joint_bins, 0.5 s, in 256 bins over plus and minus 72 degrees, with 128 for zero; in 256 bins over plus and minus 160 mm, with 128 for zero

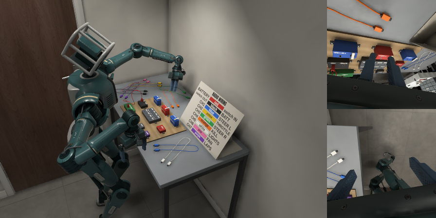R joints 113 102 -90 129 -78 111 -97, 260 -417 205, -1 1 -100, -81 -58 0, 110. L joints 105 42 -123 60 -37 85 36, 529 274 133, -23 -48 -84, 51 -80 32, 25. Torso joints 394. Base. Camera 321 -1362 1109, 7 82 -57, 100 -9 -1

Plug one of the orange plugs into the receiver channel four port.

128 128 128 128 128 128 128 255 124 138 127 137 134 99 191 57 127 128 128 128
